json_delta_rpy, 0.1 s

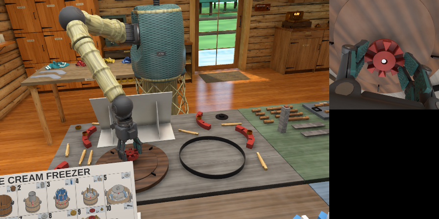R 831 -211 80, 3 3 -100, -60 80 0, 70. Base. Camera 1705 -115 696, -90 7 -43, 10 99 -5

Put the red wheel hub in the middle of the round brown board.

{"arm": {"position": {"x": 0.0, "y": 0.2, "z": -1.9}, "grip": 0.58}}
